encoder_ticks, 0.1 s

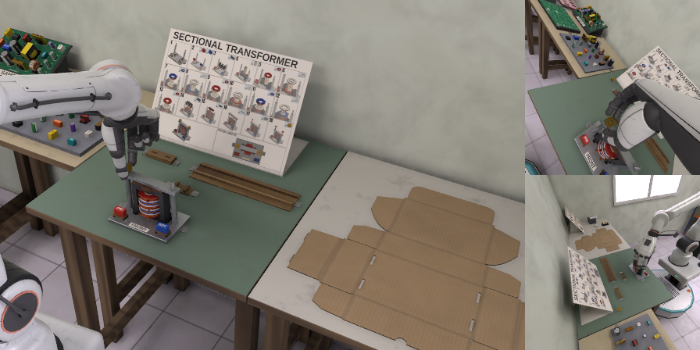R joints 11 -19 128 15 49 -62, 490 8 134, -1 -1 -100, 93 37 -1, 32, tips 21 40 176, 34 93 178, 9 93 178, -14 57 94, -30 56 84. Torso joints 357. Base. Camera -438 -604 899, 77 24 -58, 33 -94 5
2170,1829,3510,2222,2606,1348,32,21,40,176,34,93,178,9,93,178,-14,57,94,-30,56,84,357,0,0,2048

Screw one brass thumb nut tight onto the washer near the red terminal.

2210,1871,3477,2283,2701,1123,32,21,39,176,34,93,178,9,93,178,-14,57,94,-30,55,84,357,0,0,2048
